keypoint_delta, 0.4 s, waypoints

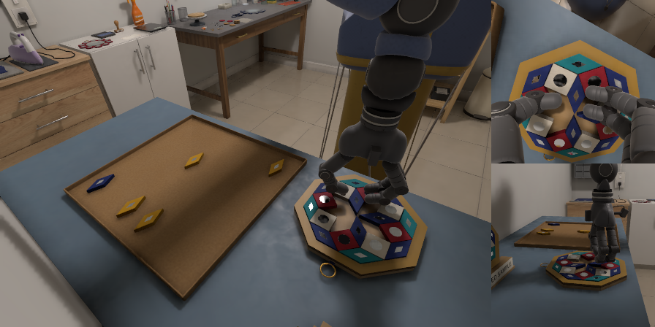R 214 426 391, 0 100 0, 96 0 -27, 32, tips 0 -28 159, 15 27 160, -15 26 160. Camera 461, -3 64 77, 100 5 0

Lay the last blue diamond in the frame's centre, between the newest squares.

R358481522497500507503501496t500500499i500500500m500500500
